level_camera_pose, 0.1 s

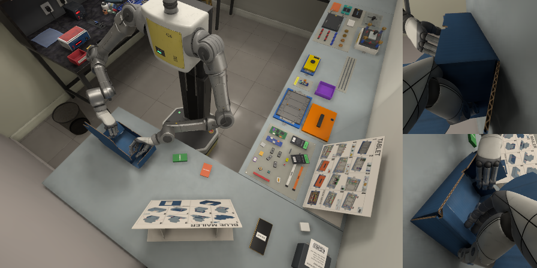R -544 1029 580, -30 90 -32, 78 4 -63, 37, tips 14 24 134, 24 78 135, 6 76 135, -11 77 131. L -381 1057 450, -52 51 -68, 84 16 -52, 0, tips 17 -42 134, 24 -54 135, 5 -57 135, -12 -60 131. Base. Camera 1092, 0 87 49, 100 0 0
R364757395470590468578504437037t500500500i500500500m500500500r500500500 L405764362448551432584516448000t500500500i500500500m500500500r500500500 B500500500

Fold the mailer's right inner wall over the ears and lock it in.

R363758395469589468579505439034t500501500i500499500m500498501r500497500 L405767362447548430584516447000t503470487i497515493m500510495r500503499
